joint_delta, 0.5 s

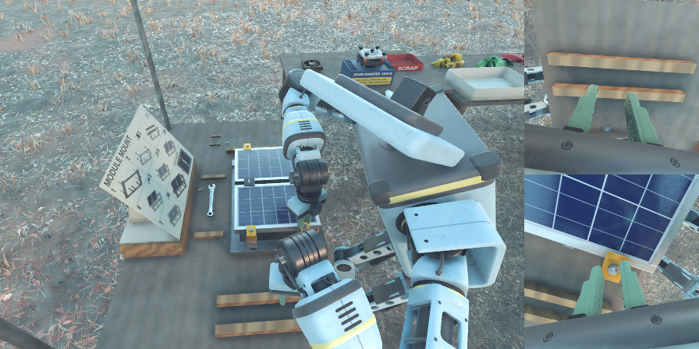R joints 140 1 -102 111 108 -72 152, 331 65 939, -1 0 -100, -73 -68 1, 21. L joints 98 73 -50 132 99 -108 -31, 365 331 989, 1 0 -100, 100 1 1, 34. Torso joints 385. Base. Camera 405 607 1643, 8 -72 -69, -99 -10 0

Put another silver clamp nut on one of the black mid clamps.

R486595484446456450231506 L500501500500500500500500 B500500500
